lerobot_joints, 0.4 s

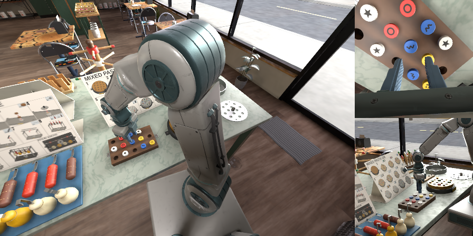R joints -35 13 3 122 -1 45 -15, 373 240 90, 0 0 -100, 80 -59 0, 34. Torso joints 441. Camera -4 127 627, 61 -19 -77, -30 -95 0
{"j1.pos": -34.7, "j2.pos": 12.6, "j3.pos": 3.2, "j4.pos": 122.2, "j5.pos": -1.0, "j6.pos": 45.3, "j7.pos": -15.2, "grip.pos": 31, "t1.pos": 440.6}

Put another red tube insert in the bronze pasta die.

{"j1.pos": -42.2, "j2.pos": 19.0, "j3.pos": 1.8, "j4.pos": 117.1, "j5.pos": -0.5, "j6.pos": 43.9, "j7.pos": -9.4, "grip.pos": 31, "t1.pos": 441.1}
